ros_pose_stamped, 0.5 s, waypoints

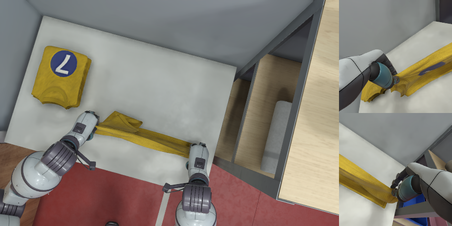R 689 -246 931, 0 0 -100, 100 -6 0, 0, tips 24 55 151, 35 70 155, 6 66 152. L 716 151 934, -1 1 -100, -100 7 1, 0, tips 23 -53 152, 25 -73 155, 6 -65 152. Base. Camera 736 -137 2134, 8 1 -100, 21 -98 0
right_pose: {position: {x: 0.6892, y: -0.2459, z: 0.9309}, orientation: {x: -0.727, y: -0.687, z: 0.002, w: 0.002}}
right_gripper: {position: 0.0000}
right_thumb: {thumb_x: 0.0240, thumb_y: 0.0546, thumb_z: 0.1509}
right_index: {index_x: 0.0346, index_y: 0.0703, index_z: 0.1547}
right_middle: {middle_x: 0.0064, middle_y: 0.0664, middle_z: 0.1520}
left_pose: {position: {x: 0.7160, y: 0.1509, z: 0.9337}, orientation: {x: -0.683, y: 0.731, z: 0.005, w: 0.000}}
left_gripper: {position: 0.0000}
left_thumb: {thumb_x: 0.0233, thumb_y: -0.0532, thumb_z: 0.1517}
left_index: {index_x: 0.0247, index_y: -0.0732, index_z: 0.1550}
left_middle: {middle_x: 0.0065, middle_y: -0.0652, middle_z: 0.1520}
base: {forward: 0.0000, left: 0.0000, turn_left: 0.000}

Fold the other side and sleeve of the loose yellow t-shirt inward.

right_pose: {position: {x: 0.6740, y: -0.2450, z: 0.9468}, orientation: {x: -0.727, y: -0.687, z: 0.006, w: 0.005}}
right_thumb: {thumb_x: 0.0256, thumb_y: 0.0808, thumb_z: 0.1381}
right_index: {index_x: 0.0293, index_y: 0.0479, index_z: 0.1446}
right_middle: {middle_x: 0.0067, middle_y: 0.0602, middle_z: 0.1488}
left_pose: {position: {x: 0.7013, y: 0.1527, z: 0.9491}, orientation: {x: -0.683, y: 0.730, z: 0.009, w: -0.005}}
left_thumb: {thumb_x: 0.0262, thumb_y: -0.0816, thumb_z: 0.1384}
left_index: {index_x: 0.0290, index_y: -0.0481, index_z: 0.1447}
left_middle: {middle_x: 0.0065, middle_y: -0.0595, middle_z: 0.1492}
base: {forward: 0.0002, left: 0.0000, turn_left: 0.000}
